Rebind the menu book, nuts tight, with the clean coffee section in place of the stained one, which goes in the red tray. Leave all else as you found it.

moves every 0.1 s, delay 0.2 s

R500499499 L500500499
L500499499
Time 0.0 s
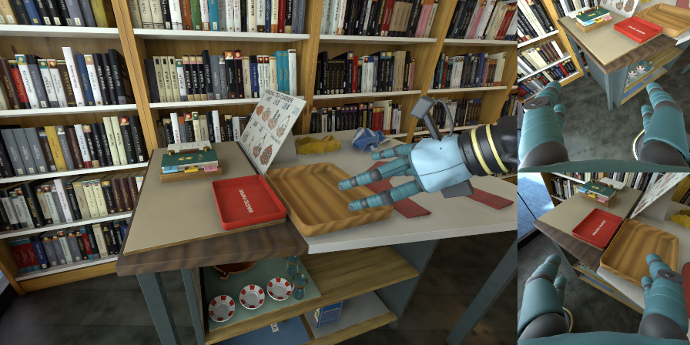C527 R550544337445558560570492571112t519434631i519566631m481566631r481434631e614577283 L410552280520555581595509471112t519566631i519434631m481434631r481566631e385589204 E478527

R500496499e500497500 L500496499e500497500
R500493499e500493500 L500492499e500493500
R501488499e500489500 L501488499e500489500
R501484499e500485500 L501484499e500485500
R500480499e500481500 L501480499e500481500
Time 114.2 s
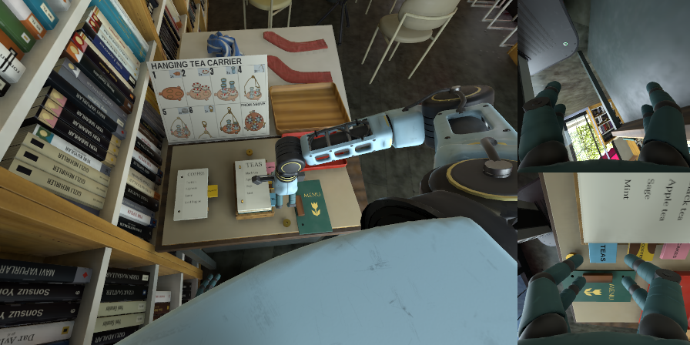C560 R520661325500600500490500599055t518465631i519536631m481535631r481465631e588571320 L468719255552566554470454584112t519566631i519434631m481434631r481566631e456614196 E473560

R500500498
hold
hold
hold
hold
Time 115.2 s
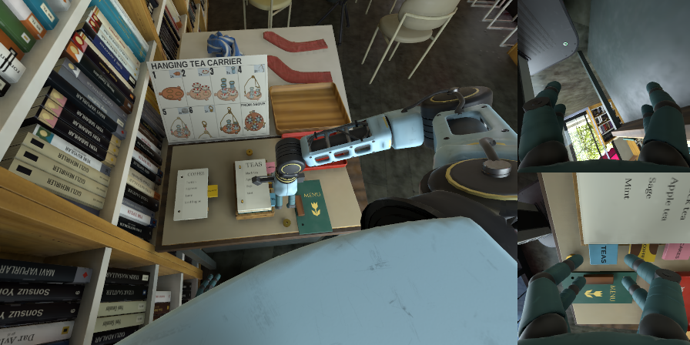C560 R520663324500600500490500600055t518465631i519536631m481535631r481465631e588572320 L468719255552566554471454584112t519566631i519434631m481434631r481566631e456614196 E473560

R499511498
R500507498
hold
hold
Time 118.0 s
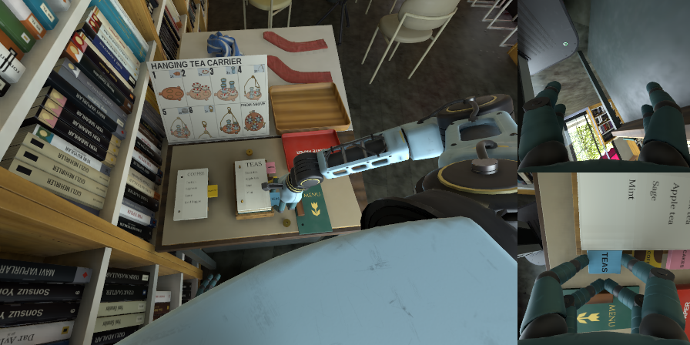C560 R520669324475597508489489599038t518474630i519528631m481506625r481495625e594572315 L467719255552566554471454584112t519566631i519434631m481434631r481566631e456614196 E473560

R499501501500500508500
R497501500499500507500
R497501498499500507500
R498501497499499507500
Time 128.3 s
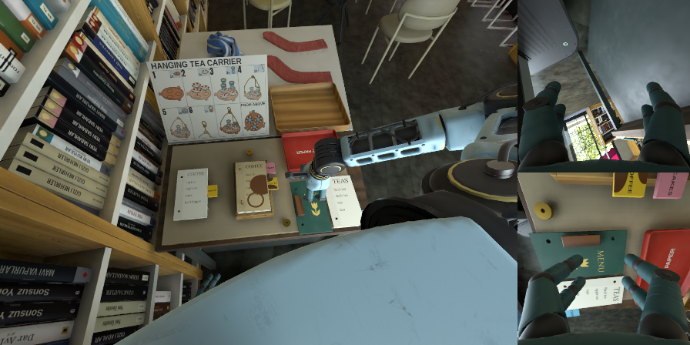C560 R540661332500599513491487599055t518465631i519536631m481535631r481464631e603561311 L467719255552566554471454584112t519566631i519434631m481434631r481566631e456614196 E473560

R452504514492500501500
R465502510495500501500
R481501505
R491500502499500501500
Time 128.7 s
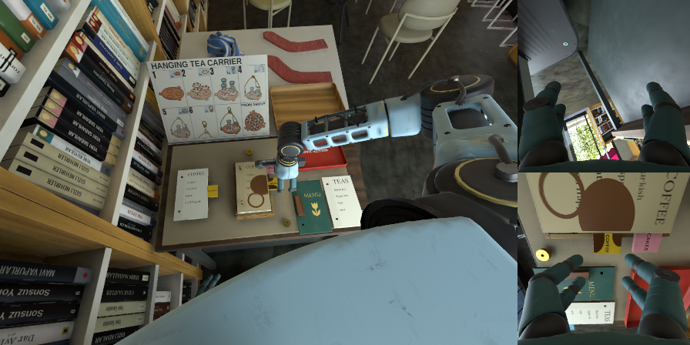C560 R521663339501600502490498600055t518465631i519536631m481535631r481464631e586568322 L468719255552566554470454584112t519566631i519434631m481434631r481566631e456614196 E473560

hold
hold
hold
R501504498
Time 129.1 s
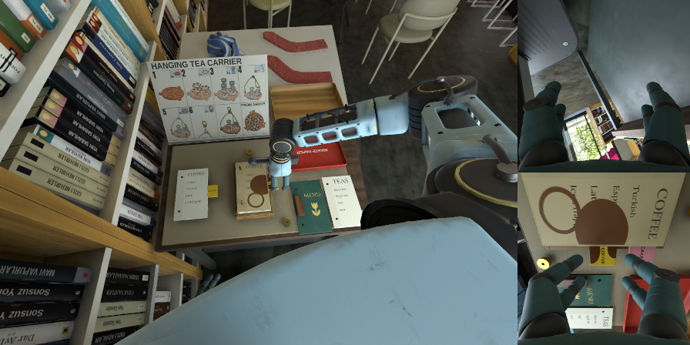C560 R517663340500600500490500600055t518465631i519536631m481535631r481464631e582570324 L468719255552566554471454584112t519566631i519434631m481434631r481566631e456614196 E473560

R501508498
R501513498
R500516499501501500500
R500515499
R500512498
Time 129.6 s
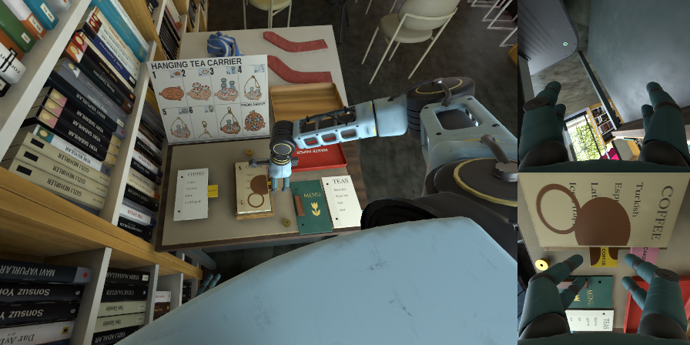C560 R517665340500600500490500600055t518465631i519536631m481535631r481464631e581571324 L468719255552566554471454584112t519566631i519434631m481434631r481566631e456614196 E473560

R500507498500501500500
hold
hold
hold
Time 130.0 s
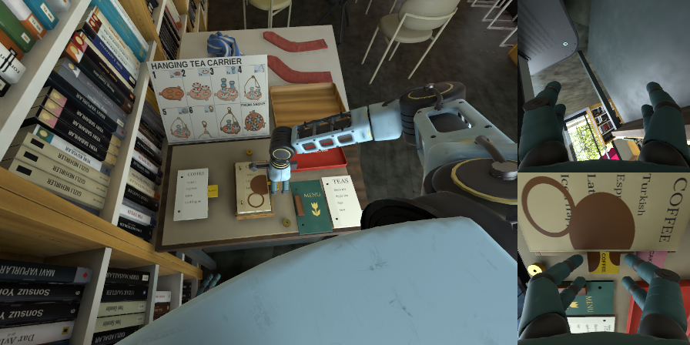C560 R517670339500600500491500600055t518465631i519536631m481535631r481464631e580573324 L468719255552566554471454584112t519566631i519434631m481434631r481566631e456614196 E473560

Rt500506500i500494500m500494500r500506500
Rt500512500i500488500m500488500r500512500
Rt500512500i500488500m500488500r500512500
Rt500512500i500487500m500488500r500512500
Rt500503499i500493498m500496499r500505499
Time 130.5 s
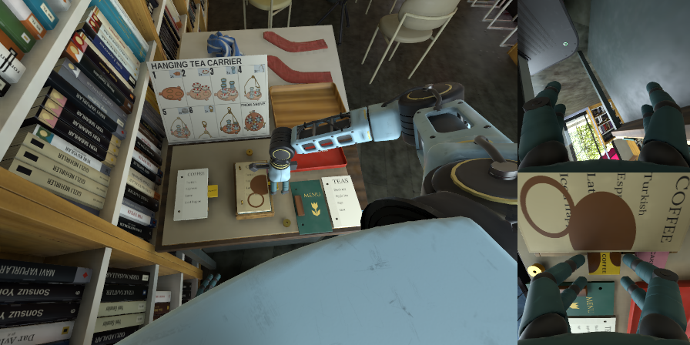C560 R518670339500600500492500600046t518470631i519532632m481531631r481469631e579573324 L468719255552566554470454584112t519566631i519434631m481434631r481566631e456614196 E473560

R500499500t500511496i500479493m500486495r500514495
Rt500519492i500467486m500477489r500524489
Rt500522492i500466485m500475488r500525488
Rt500524492i500464485m500481491r500519491
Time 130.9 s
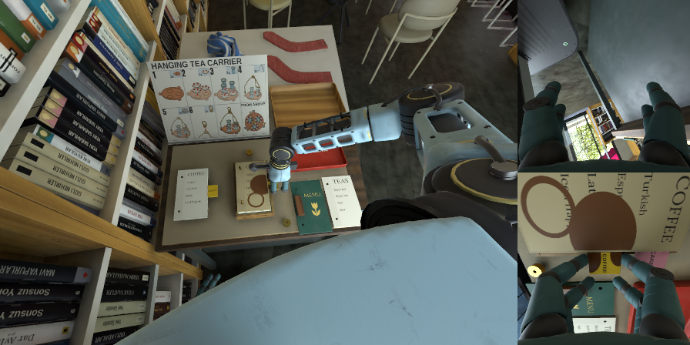C560 R518670339500600500492500600040t518473631i519529632m481520630r481480630e580573324 L468719255552566554471454584112t519566631i519434631m481434631r481566631e456614196 E473560

Rm500490495r500510495
Rm500490496
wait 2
R500500499500499503500
R500501499499499507500
R501502499499499512500
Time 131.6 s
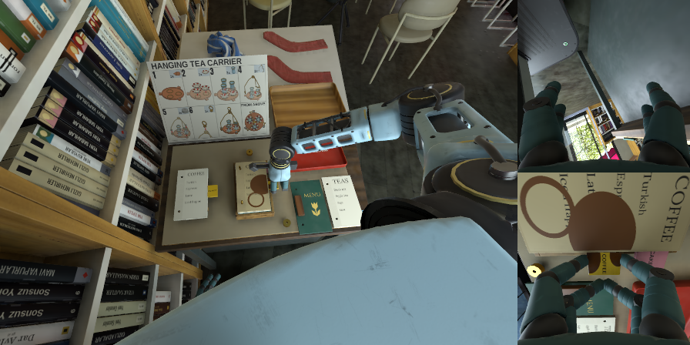C560 R518670340500600500492500600038t518474630i519528631m481505625r481494625e580573324 L468719255552566554470454584112t519566631i519434631m481434631r481566631e456614196 E473560

R501503499499499516500
R501503499499499518500
R501503499499500518500
R501502499499500515500
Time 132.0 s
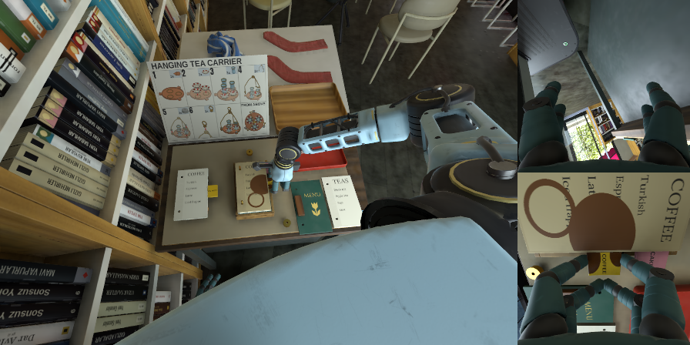C560 R517671340489599499491500600038t518474630i519528631m481505625r481494625e584573322 L468719255552566554470454584112t519566631i519434631m481434631r481566631e456614196 E473560

R502501499499500512500
R500501500499500510500
R499501500499500509500
R498501500499500508500
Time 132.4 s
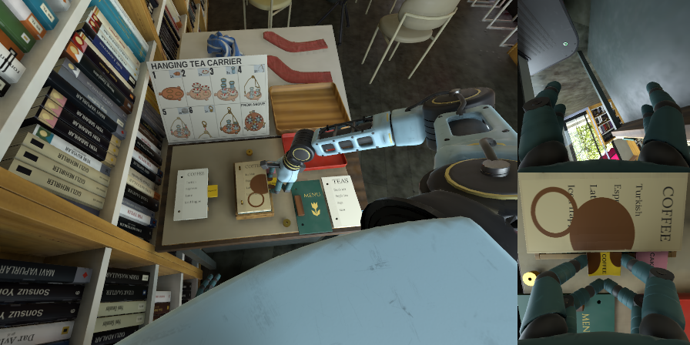C560 R517672340471596498491500600038t518474630i519528631m481505625r481494625e589572319 L468719255552566554471454584112t519566631i519434631m481434631r481566631e456614196 E473560

R497501498499500508500
R498501497499500509500
R500501496500500509500
R502501498500500509500
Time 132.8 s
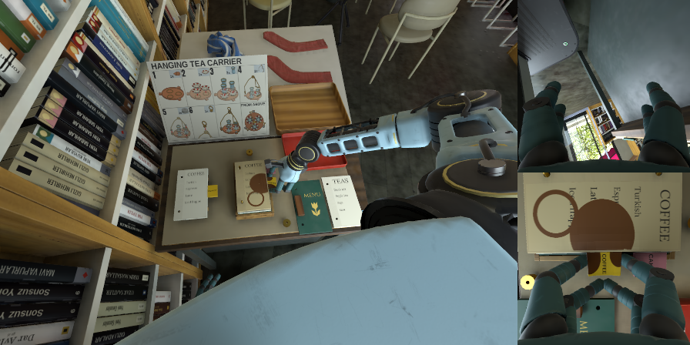C560 R517672340462592496491500600038t518474630i519528631m481505625r481494625e591572318 L468719255552566554471454584112t519566631i519434631m481434631r481566631e456614196 E473560

R502501499500500508500
R500501501499500508500
R498501501499500508500
R496501500499500509500
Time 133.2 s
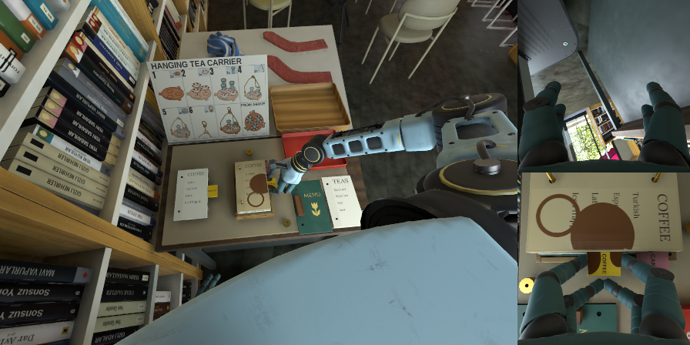C560 R517673339453588496491500600038t518474630i519528631m481505625r481494625e592572316 L468719255552566554471454584112t519566631i519434631m481434631r481566631e456614196 E473560

R496502498500500509500
R497501497500500509500
R498501496500500509500
R500501498499500508500
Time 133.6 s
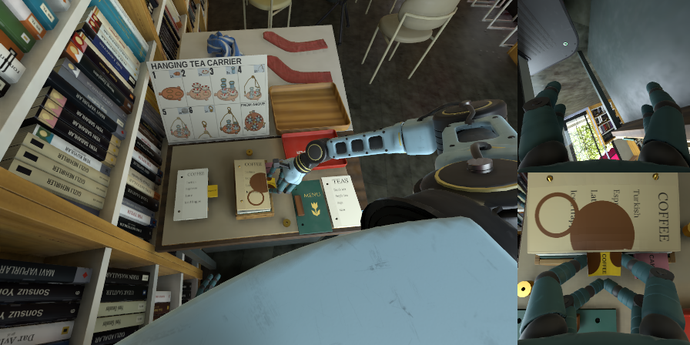C560 R516673340445583495491500600038t518474630i519528631m481505625r481494625e593574314 L467719255552566554471454584112t519566631i519434631m481434631r481566631e456614196 E473560

R500502499499500508500
R499501501
R498500501
R497499500
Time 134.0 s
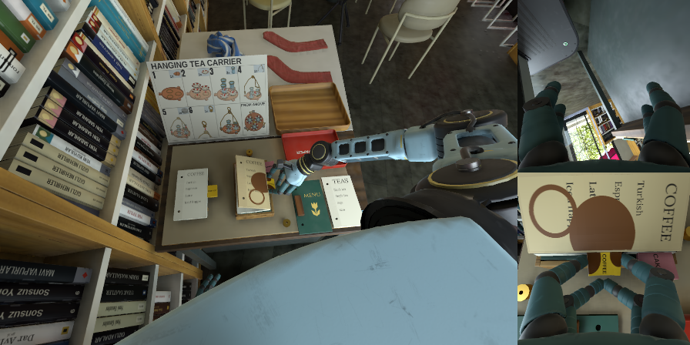C560 R515674339437577494491500600038t518474630i519528631m481505625r481494625e594577311 L467719255552566554471454584112t519566631i519434631m481434631r481566631e456614196 E473560

R497499499
R498498497
R499497497
R500496498
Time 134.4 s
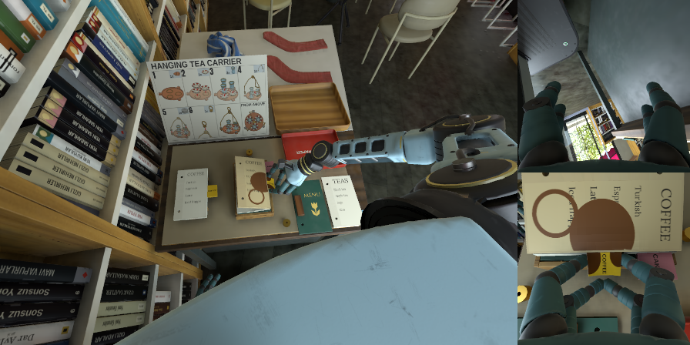C560 R515674340435576494491500600038t518474630i519528631m481505625r481494625e594578311 L467719255552566554471454584112t519566631i519434631m481434631r481566631e456614197 E473560

R501495499e501495502
R500495499e501495502
R499496499e500496502
R498497499e500498501
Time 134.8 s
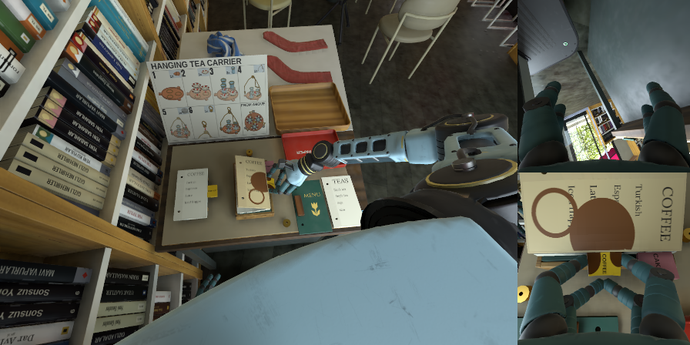C560 R515673339435576494491500600038t518474630i519528631m481505625r481494625e595577311 L467719255552566554471454584112t519566631i519434631m481434631r481566631e456614196 E473560

Re500499501
hold
hold
hold
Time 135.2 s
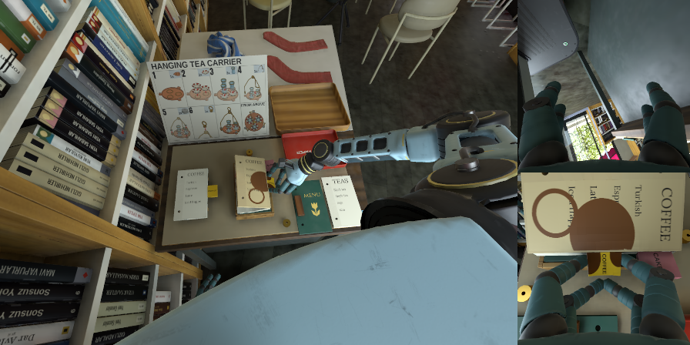C560 R515672340435576494491500600038t518474630i519528631m481505625r481494625e595576311 L467719255552566554471454584112t519566631i519434631m481434631r481566631e456614197 E473560

R502495499501499496500
R505490499501499492500
R511481499502499484500
R517475501502501478500
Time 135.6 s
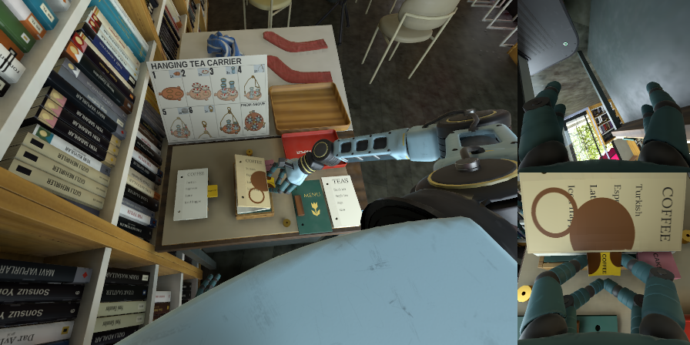C560 R515672340435576494491500600038t518474630i519528631m481505625r481494625e595576312 L467719255552566554471454584112t519566631i519434631m481434631r481566631e456614196 E473560

R524473505501508476500
R529476509501517478500
R531484513500526484500
R531492515500532491500
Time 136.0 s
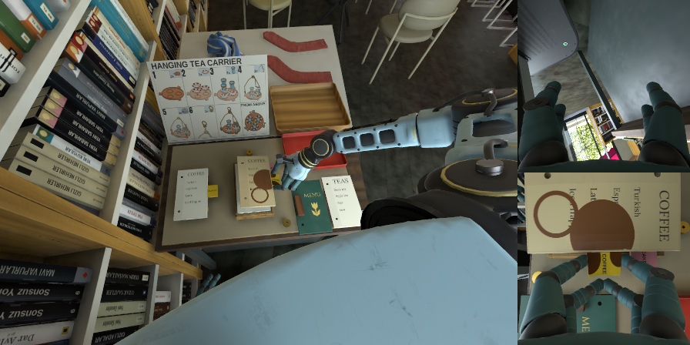C560 R521665340452588496492500600038t518474630i519528631m481505625r481494625e597567314 L468719255552566554470454584112t519566631i519434631m481434631r481566631e456614196 E473560

R529498516500535496500
R529501516500536498500
R528502516500536499500
R528501516500536499500
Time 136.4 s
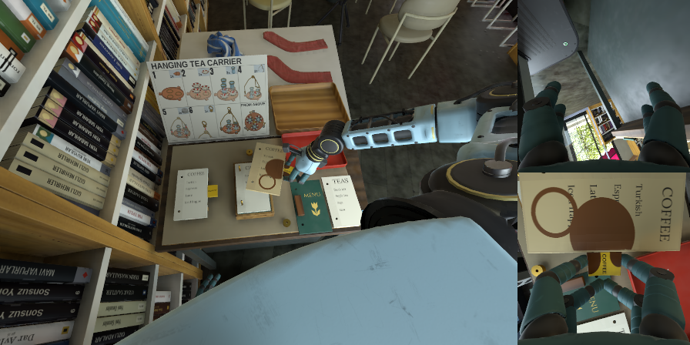C560 R531662345466594509524500597038t518474630i519528631m481505625r481494625e601562312 L468719255552566554471454584112t519566631i519434631m481434631r481566631e456614196 E473560

R527501517499537499500
R526501518499537499500
R525501519499537499500
R525501519500536499500
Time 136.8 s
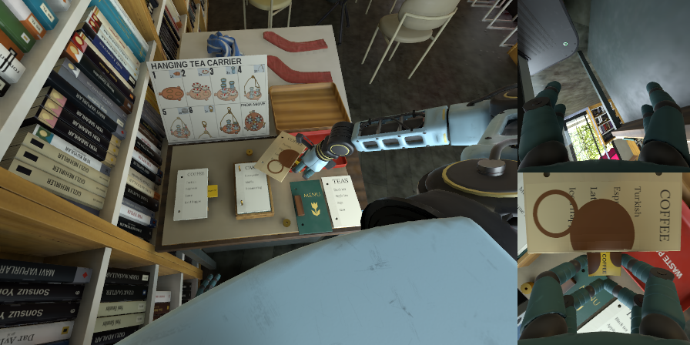C560 R541662351473594521561500579038t518474630i519528631m481505625r481494625e604560309 L467719255552566554471454584112t519566631i519434631m481434631r481566631e456614196 E473560

R525501519500536499500
R524501519499536499500
R523506519494534497500e491504509
R519511517487529496500
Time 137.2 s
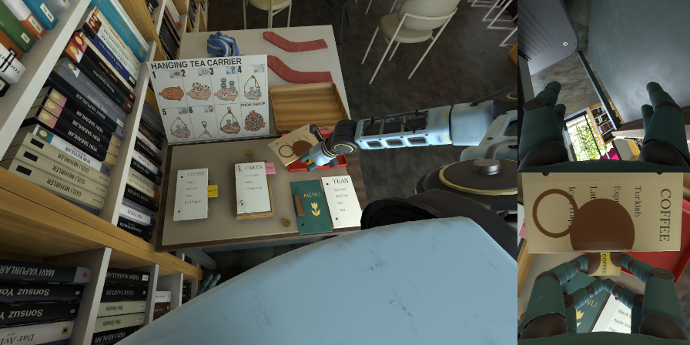C560 R549663358485595529588500547038t518474630i519528631m481505625r481494625e604561309 L467719255552566554471454584112t519566631i519434631m481434631r481566631e456614196 E473560

R513519513478520495500
R506523509471510494500
R500521506468504495500
R497516504468501496500
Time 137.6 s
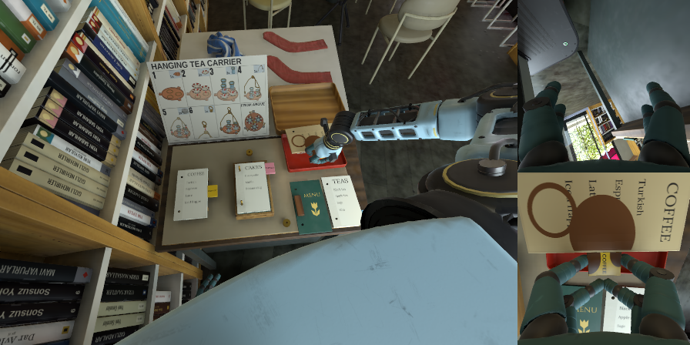C560 R557667364497598520599500514038t518474630i519528631m481505625r481494625e600563313 L467719255552566554471454584112t519566631i519434631m481434631r481566631e456614197 E473560

R497510502472500497500
R498507501477500498500
R499504501483500498500
R499503501488500499500
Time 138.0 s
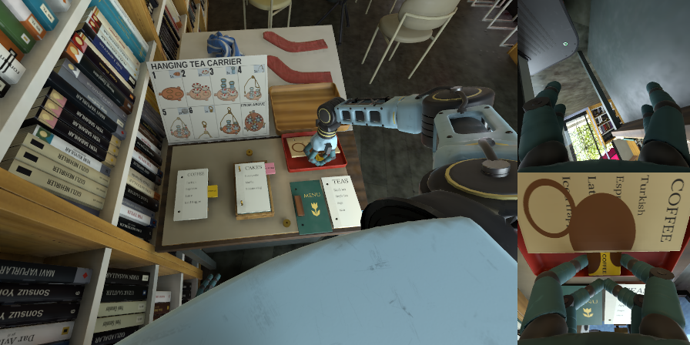C560 R557674365503599483599499511038t518474630i519528631m481505625r481494625e585573320 L467719254552566554471454584112t519566631i519434631m481434631r481566631e456614196 E473560

hold
R500500500497500499500
R500500499
hold
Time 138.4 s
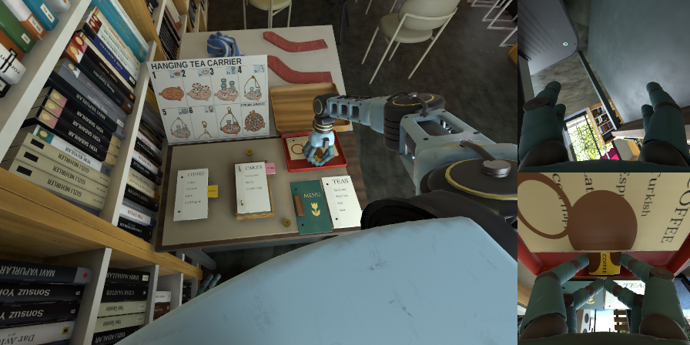C560 R557675365503594467599500511038t518474630i519528631m481505625r481494625e573578324 L468719254552566554471454584112t519566631i519434631m481434631r481566631e456614196 E473560

hold
hold
Rt500512497i500480494m500495497r500505497
Rt500499500i500499500m500501500r500501500
Rt500498500i500502500m500502500r500498500
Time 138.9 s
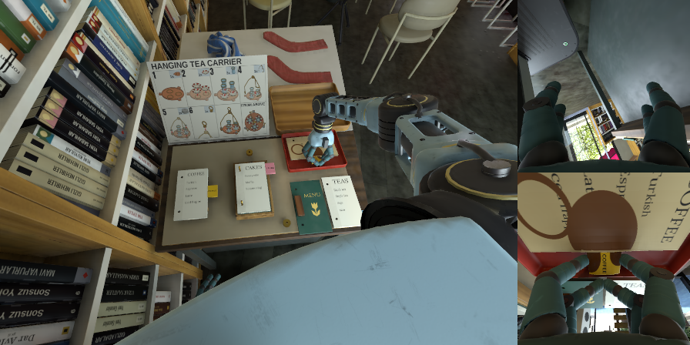C560 R557675365504594466599500511038t518474630i519528631m481505625r481494625e572579324 L468719254552566554471454584112t519566631i519434631m481434631r481566631e456614196 E473560

Rt500496500i500504500m500504501r500496501
Rt500490500i500510499m500517503r500482503
Rt500489500i500510499m500522504r500478504
Rt500494500i500504499m500522504r500479504
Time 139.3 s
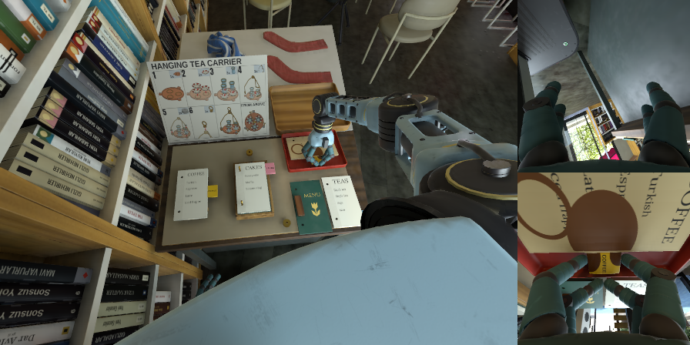C560 R557675365504594466599500511045t518470631i519531632m481509626r481491626e572579324 L468719254552566554471454584112t519566631i519434631m481434631r481566631e456614197 E473560

Rt500501500i500499500m500515503r500485503
Rm500509502r500491502
Rm500505501
hold
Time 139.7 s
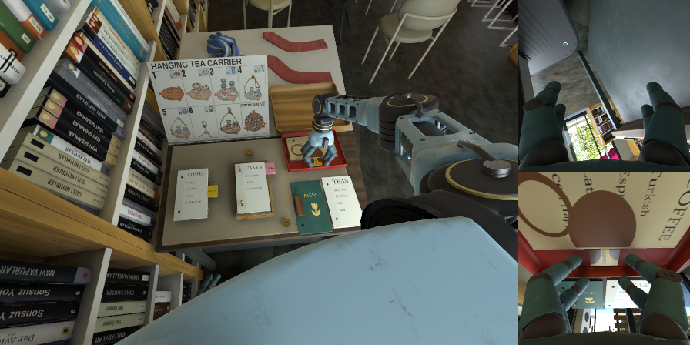C560 R557675365504594466599500511057t518463631i519537631m481531630r481469630e572579324 L468719254552566554471454584112t519566631i519434631m481434631r481566631e456614197 E473560

Rm500502500r500498500
R500494498
R500486498
R500473499
R499458499
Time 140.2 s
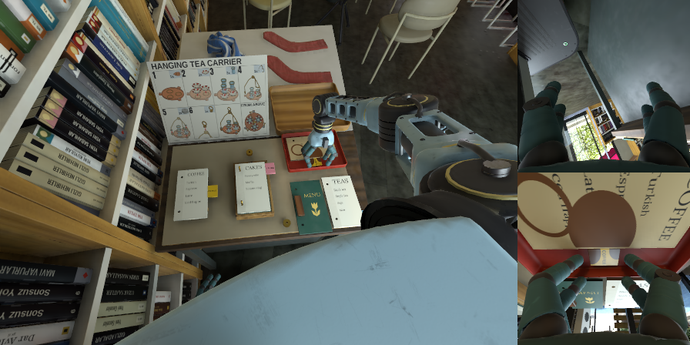C560 R557675365504594466599500511054t518465631i519536631m481535631r481465631e572579324 L468719254552566554471454584112t519566631i519434631m481434631r481566631e456614196 E473560

R498450498500499500500
R496449497501498501500e528470498
R487460493503494501500
R473474488506487502500
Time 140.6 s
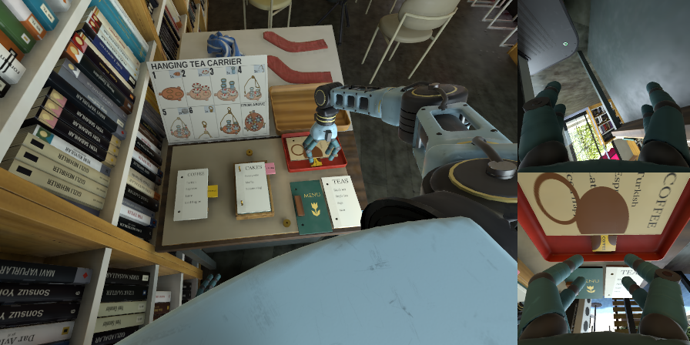C560 R557664365504594467599499511054t518465631i519536631m481535631r481465631e581572323 L468719254552566554471454584112t519566631i519434631m481434631r481566631e456614196 E473560

R456487482510479503500
R441494476514471504500
R430497472517466505500
R425497470518463506500
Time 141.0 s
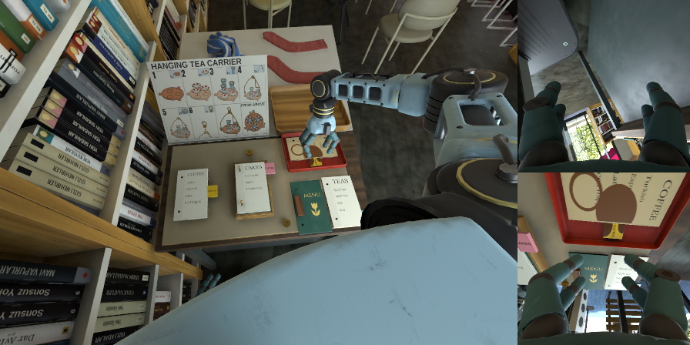C560 R550654363507596473597500524054t518465631i519536631m481535631r481465631e587565323 L467719255552566554471454584112t519566631i519434631m481434631r481566631e456614197 E473560

R423498470516462506500e479505510
R423499471513462506500e470507513
R422500472509461505500e460509515
R422501473505460504500e452511514
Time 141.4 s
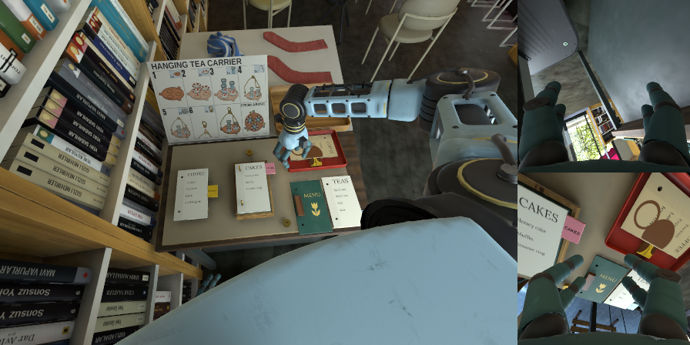C560 R527653354508600496580496560054t518465631i519536631m481535631r481465631e584566324 L468719255552566554471454584112t519566631i519434631m481434631r481566631e456614197 E473560

R422502475502459503500e445512512
R422503476498458502500e439511509
R423506477496458501500
R425511478495460500500
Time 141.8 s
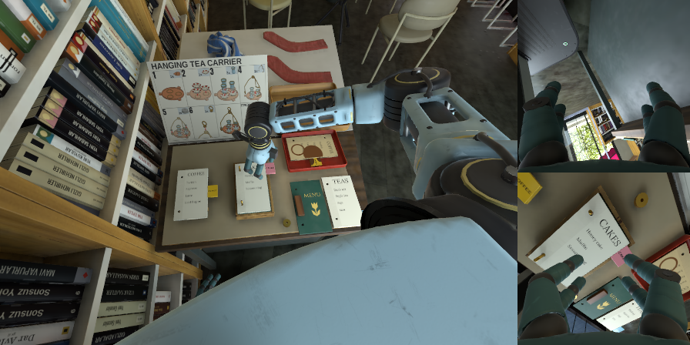C560 R501653346502600506546493589054t518465631i519536631m481535631r481465631e569570329 L468719255552566554471454584112t519566631i519434631m481434631r481566631e456614197 E473560

R433520480496467500500
R445531482497477500500
R461535486498487500500
R475532491
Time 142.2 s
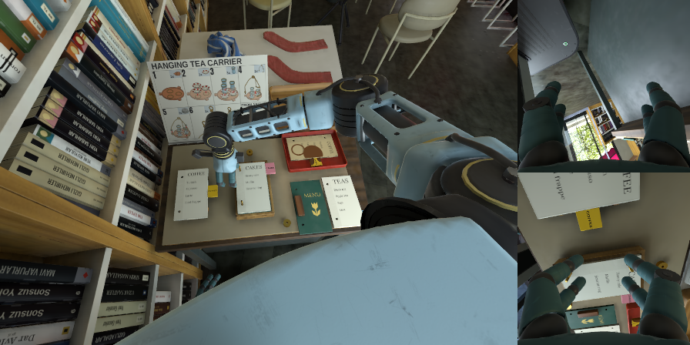C560 R473658338501600501498499600054t518465631i519536631m481535631r481465631e541576328 L468719254552566554470454584112t519566631i519434631m481434631r481566631e457614196 E473560

R488522495
R496512498501500501500
hold
hold
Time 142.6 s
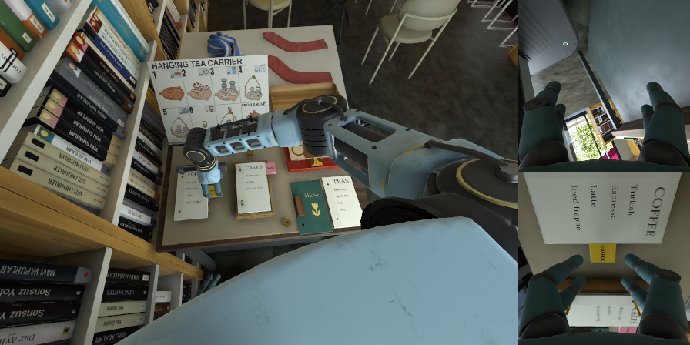C560 R465667335501600499490501599054t518465631i519536631m481535631r481465631e533580323 L468719255552566554470454584112t519566631i519434631m481434631r481566631e457614196 E473560

R501500499
hold
hold
hold
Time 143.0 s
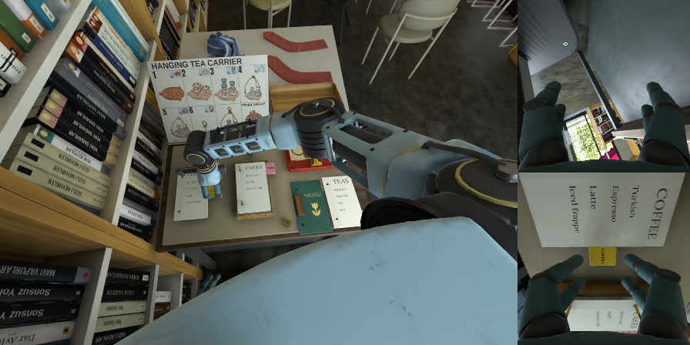C560 R464668335501600500490500599054t518465631i519536631m481535631r481465631e532581323 L468719255552566554470454584112t519566631i519434631m481434631r481566631e457614196 E473560

hold
R502500500
hold
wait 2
R501504499
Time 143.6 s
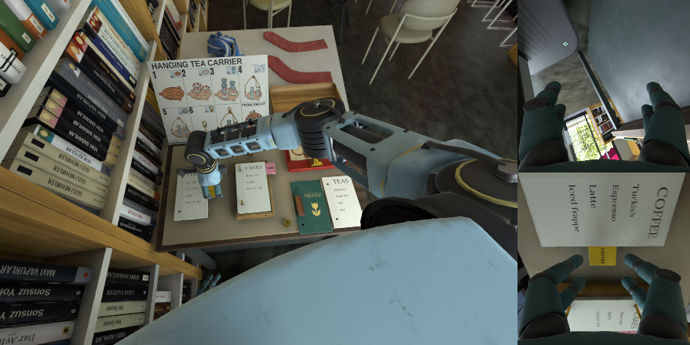C560 R465669335501600500490500599054t518465631i519536631m481535631r481465631e533581323 L468719255552566554470454584112t519566631i519434631m481434631r481566631e457614196 E473560

R501508499
R502513498
R502514499500501501500
R502514499
R502511499e497502497
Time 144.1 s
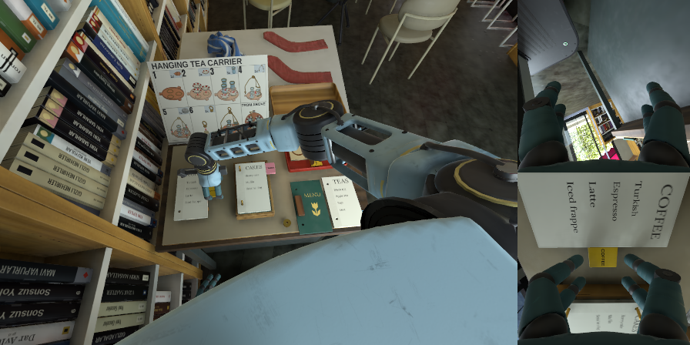C560 R465671335501600500490500599054t518465631i519536631m481535631r481465631e532582322 L468719255552566554470454584112t519566631i519434631m481434631r481566631e457614196 E473560

R502507499
R501502499500500500500
hold
hold
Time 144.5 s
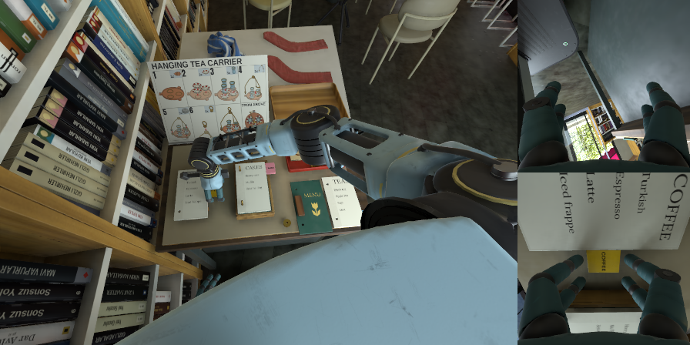C560 R465675335500600500491500600054t518465631i519536631m481535631r481465631e531583321 L468719255552566554471454584112t519566631i519434631m481434631r481566631e456614197 E473560

hold
Rt500512500i500488500m500488500r500512500
hold
Rt500512500i500488500m500488500r500512500
Rt501500500i500498500m500495500r500505500
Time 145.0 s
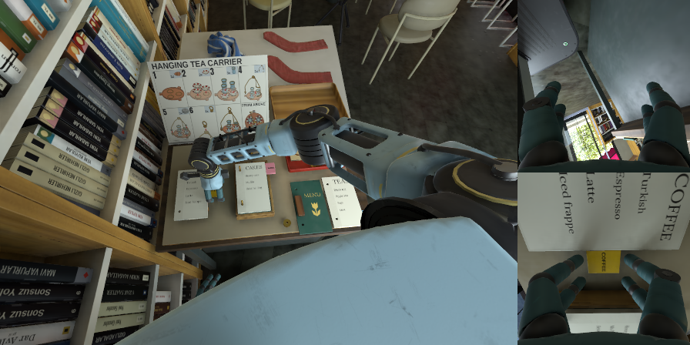C560 R465675335500600500491500600051t518467631i519534631m481534631r481466631e531583321 L468719255552566554470454584112t519566631i519434631m481434631r481566631e456614197 E473560

Rt500508498i500485496m500491497r500510497
Rt500516494i500473490m500480492r500520492
Rt500522492i500465486m500473488r500527488
Rm500479490r500520490
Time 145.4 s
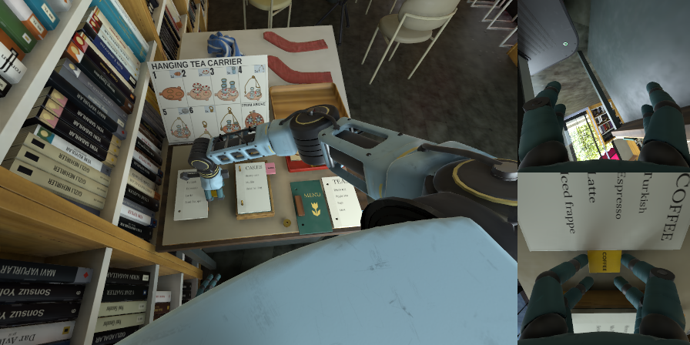C560 R465675335500600500490500600041t519473631i519529632m481522631r481478631e531583321 L468719255552566554470454584112t519566631i519434631m481434631r481566631e456614197 E473560

Rt500524492i500464485m500487494r500513494
Rr500510495
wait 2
R501499500500500502500
R501498500499500505500
R502496499499500509500
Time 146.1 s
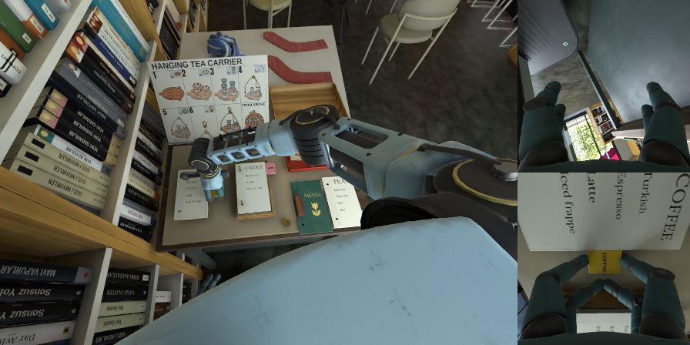C560 R465675335500600500491500600038t518474630i519528631m481505625r481494625e531583321 L468719255552566554470454584112t519566631i519434631m481434631r481566631e457614197 E473560

R502494499499500514500
R502490499498500517500
R502485500498500517500
R503477500498500516500
